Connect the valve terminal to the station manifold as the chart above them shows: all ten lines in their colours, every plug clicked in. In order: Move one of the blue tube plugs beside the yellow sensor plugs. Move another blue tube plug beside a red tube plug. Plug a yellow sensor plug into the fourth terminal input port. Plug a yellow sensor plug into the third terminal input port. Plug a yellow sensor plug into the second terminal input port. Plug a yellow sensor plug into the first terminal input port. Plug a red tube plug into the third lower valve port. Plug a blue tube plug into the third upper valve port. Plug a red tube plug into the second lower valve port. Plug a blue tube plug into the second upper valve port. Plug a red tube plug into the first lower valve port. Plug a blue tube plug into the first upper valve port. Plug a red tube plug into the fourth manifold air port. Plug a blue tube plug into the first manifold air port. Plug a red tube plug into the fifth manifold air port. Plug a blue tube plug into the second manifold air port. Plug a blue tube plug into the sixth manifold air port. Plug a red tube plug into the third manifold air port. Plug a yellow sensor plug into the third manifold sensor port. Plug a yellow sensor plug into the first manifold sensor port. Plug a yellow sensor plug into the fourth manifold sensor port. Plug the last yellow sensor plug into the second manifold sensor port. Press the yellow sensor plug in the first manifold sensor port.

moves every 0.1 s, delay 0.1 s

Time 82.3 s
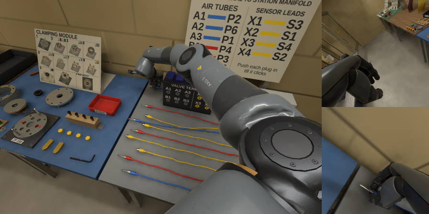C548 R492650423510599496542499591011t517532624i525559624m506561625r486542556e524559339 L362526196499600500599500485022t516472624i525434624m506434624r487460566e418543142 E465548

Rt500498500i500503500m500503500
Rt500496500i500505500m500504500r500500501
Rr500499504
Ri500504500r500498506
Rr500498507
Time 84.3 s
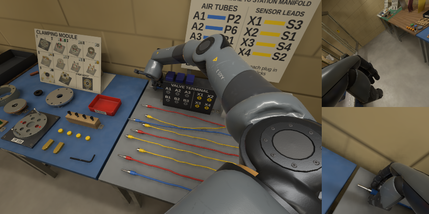C548 R493650423491600503540500591014t517532623i525563624m506563624r487540567e535553341 L362526196499600500599501485022t516472624i525434624m506434624r487460566e418543142 E465548

R499505498t500504500i500496500m500495500
Rt500502500i500496500m500498500
Rt500499500i500495500m500501500
Rt500502500i500499500m500499500
Rt501514496i500495498m500493498r500500498
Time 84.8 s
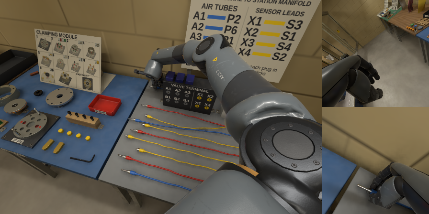C548 R493650423491600504540500591011t517533624i525559625m506562624r487540567e535553342 L362526196499600500599501485022t516472624i525434624m506434624r487460566e418543142 E465548

Rt503526490i499489495m500488495r500500497
R500505498t504532485i499485493m500485493
Rt504530486i499485494m500485493r500500497
Rr500500497
Rm500484493
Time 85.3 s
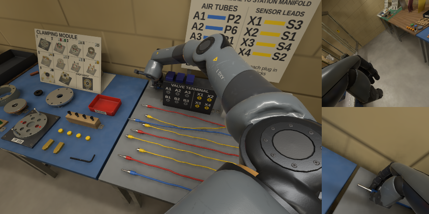C548 R493650423491600503540500591006t516537623i525559624m506561624r487540562e535553342 L362526196499600500599500485022t516472624i525434624m506434624r487460566e418543142 E465548

R500504499i499484494r500500497
R500500499
R500495499
R500488501r500501497
R500483501t504522491i499488495m500488495e502487501
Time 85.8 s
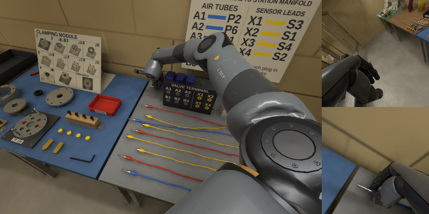C548 R493648422492600503540501592006t516537623i525559624m506561624r487541559e536551341 L362526196499600499599500485022t516472624i525434624m506434624r487460566e418543141 E465548

R500484500t503520492i499489496m500489495
R500489500r500501499
R500495500
hold
hold
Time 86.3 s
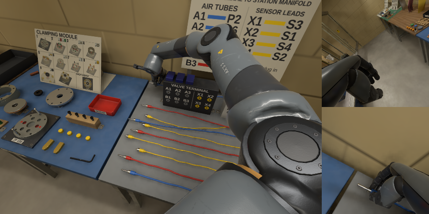C548 R493643423492600503540501592007t517536623i525559625m506561624r487542557e537547341 L362526196499600500599500485022t516472624i525434624m506434624r487460566e418543142 E465548

hold
R500497499501499501500
R500493499501498503500
R501487499502498506500
R501482498503497509500
